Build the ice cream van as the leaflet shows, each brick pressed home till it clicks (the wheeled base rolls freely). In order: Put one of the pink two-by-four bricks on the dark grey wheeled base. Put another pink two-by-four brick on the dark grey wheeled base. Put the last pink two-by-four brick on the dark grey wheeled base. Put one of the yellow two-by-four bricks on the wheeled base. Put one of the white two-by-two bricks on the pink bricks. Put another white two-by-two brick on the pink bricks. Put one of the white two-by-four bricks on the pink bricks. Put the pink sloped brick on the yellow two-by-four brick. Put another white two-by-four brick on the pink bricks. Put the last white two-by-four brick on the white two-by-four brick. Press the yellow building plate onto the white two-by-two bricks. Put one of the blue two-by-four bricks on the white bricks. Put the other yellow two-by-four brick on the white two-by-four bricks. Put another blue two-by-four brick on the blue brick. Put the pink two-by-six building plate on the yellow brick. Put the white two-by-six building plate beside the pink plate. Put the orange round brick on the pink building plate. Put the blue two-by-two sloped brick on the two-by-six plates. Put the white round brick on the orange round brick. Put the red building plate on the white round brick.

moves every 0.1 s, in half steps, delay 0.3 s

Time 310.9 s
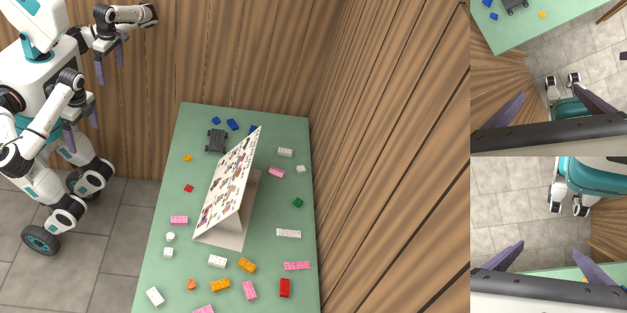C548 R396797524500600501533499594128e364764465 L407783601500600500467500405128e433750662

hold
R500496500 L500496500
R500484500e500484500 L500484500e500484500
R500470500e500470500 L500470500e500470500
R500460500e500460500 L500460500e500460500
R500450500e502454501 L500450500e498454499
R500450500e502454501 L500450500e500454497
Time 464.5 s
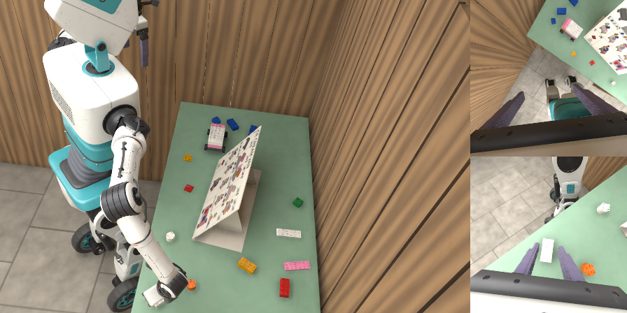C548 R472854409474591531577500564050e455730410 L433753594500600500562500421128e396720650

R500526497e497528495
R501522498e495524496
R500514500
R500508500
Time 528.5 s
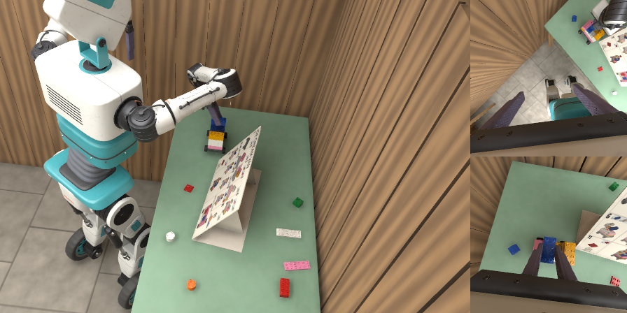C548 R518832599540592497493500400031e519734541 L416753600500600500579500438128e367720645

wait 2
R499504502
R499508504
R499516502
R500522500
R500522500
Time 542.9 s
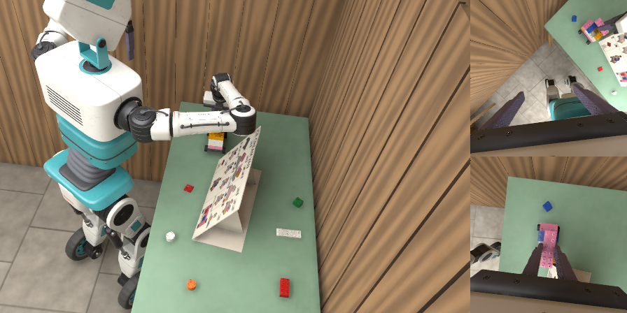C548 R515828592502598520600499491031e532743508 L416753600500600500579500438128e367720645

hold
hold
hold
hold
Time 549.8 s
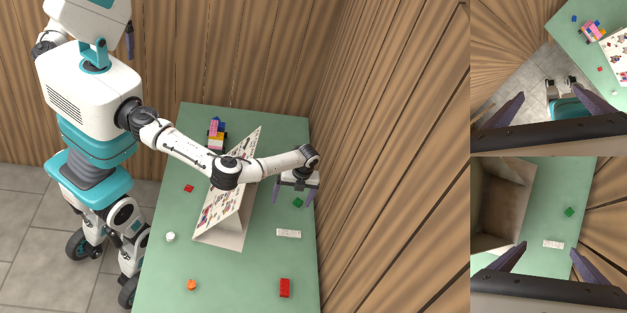C548 R587828488499600503600501495114e521747455 L416753600500600500579500438128e367720645

R510566485497500497500
R505544494
R501520498
R500506500
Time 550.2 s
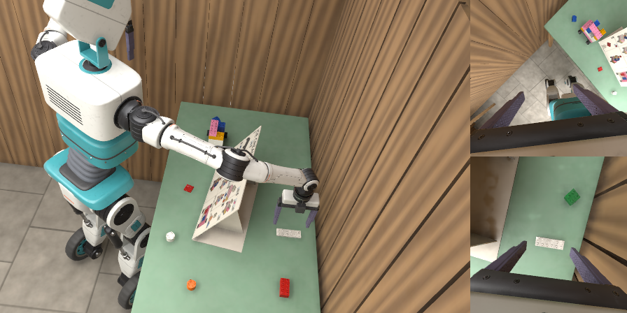C548 R592849481499600501600501496114e526750465 L416753600500600500579500438128e367720645

R502500501
hold
hold
hold
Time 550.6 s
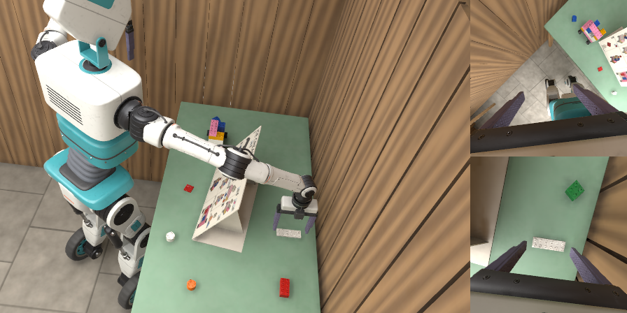C548 R592855480500600500600500496114e527752468 L416753600500600500579500438128e367720645

R500514500500502500500
R500528500
R499532502
R499528502
R501520498
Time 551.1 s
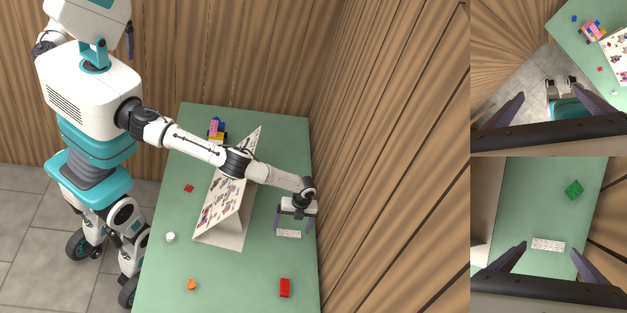C548 R592857480500600500600500495114e528753469 L416753600500600500579500438128e367720645

R500512500
R500506500
hold
hold
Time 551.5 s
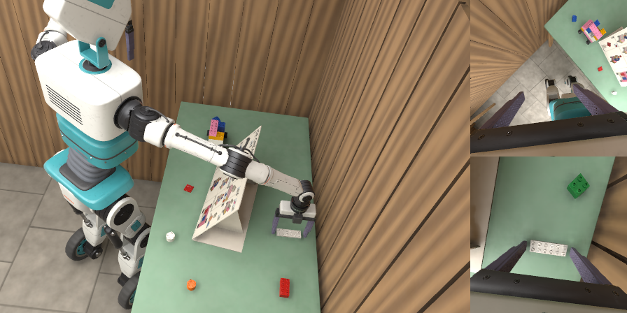C548 R593863481500600500600500495114e529756473 L416753600500600500579500438128e367720645

R500500500500500500460
R500500500500500500460
R500500500500500500460
hold
R500500500500500500460
R500500500500500500490
R500500500500500500490
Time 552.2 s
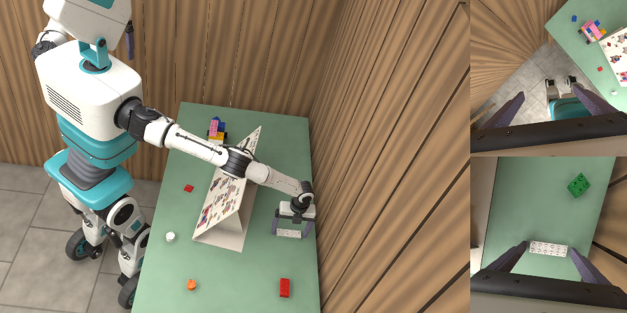C548 R592863481500600500600500495108e529757473 L416753600500600500579500438128e367720645

R500500500500500500490
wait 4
R500478500
R499450502
R492422509499492502500
R483404523499482502500
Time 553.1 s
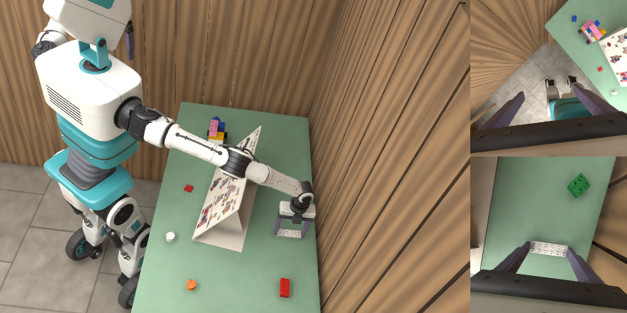C548 R592863481500600500600500495095e529757473 L416753600500600500579500438128e367720645

R475394539502476501500
R467392551502474501500
R461394556499474502500
R459394557497472503500
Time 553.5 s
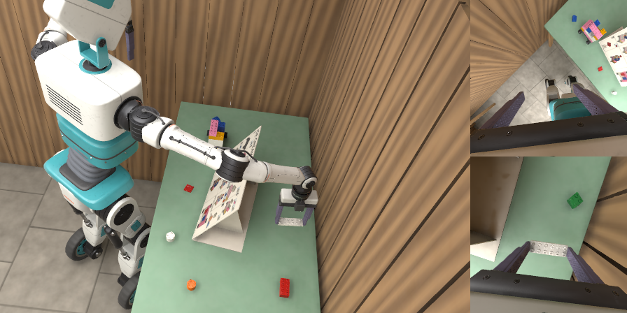C548 R590844484501600500600499504095e525749463 L416753600500600500579500438128e367720645

R461394559499472504500
R461394559500472503500
R461394559499472502500
R461396559499472502500
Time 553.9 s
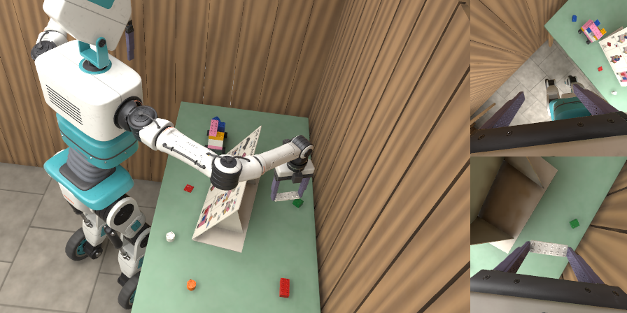C548 R582820497501600500597499525095e520746454 L416753600500600500579500438128e367720645

R459398564500472503500
R455404569500472503500
R447420578499472502500
R441440589499472502500e521468549
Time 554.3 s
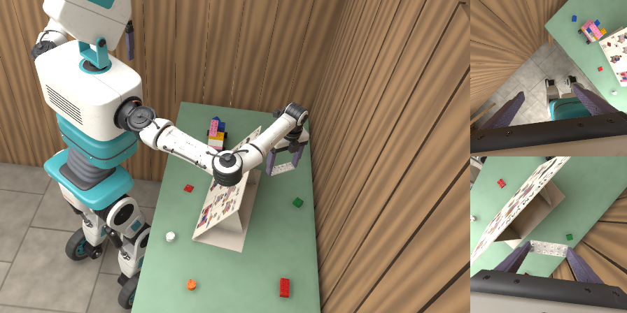C548 R574797510501600500590499544095e521744456 L416753600500600500579500438128e367720645

R434462599500472503500e520466554
R432480605502472501500e519470558
R432492605502472501500e516472561
R431498604502472501500
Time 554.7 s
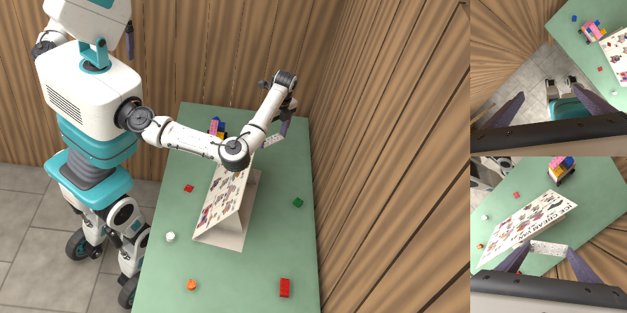C548 R562781528501600499578500562095e526738465 L416753600500600500579500438128e367720645

R431500607502474501500
R431504607502474501500
R432512605502472501500
R433524601502472501500e500486584
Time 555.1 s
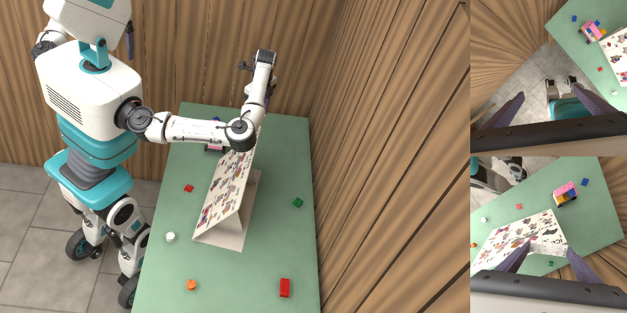C548 R546779552501600499563500578095e530732479 L416753600500600500579500438128e367720645

R439550590502472501500
R451576576502472501500
R465600557503474500500
R474616541503474500500
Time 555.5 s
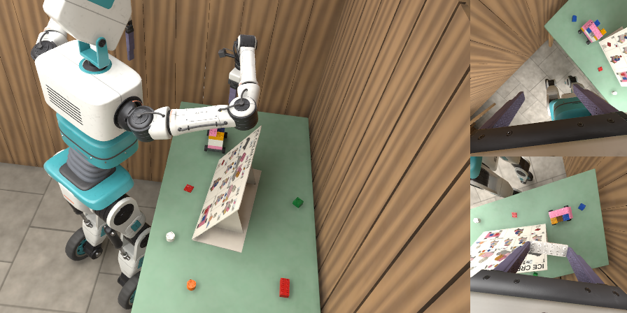C548 R531783575500600499545501589095e531728499 L416753600500600500579500438128e367720645

R480620530502472501500
R484618528502474501500e498542530
R488608521503476500500
R491590514501480498500
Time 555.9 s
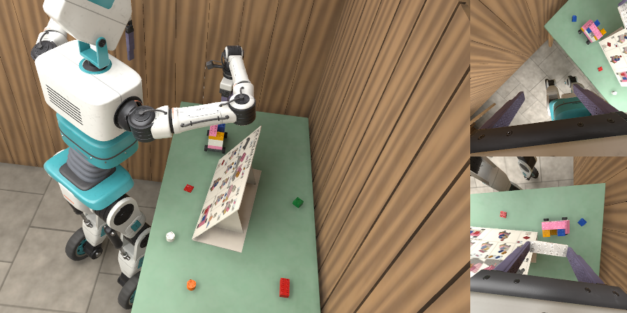C548 R523806587500600499525501597095e531735512 L416753600500600500579500438128e367720645

R496566507501488498500
R500544503501494498500
R500522500
hold
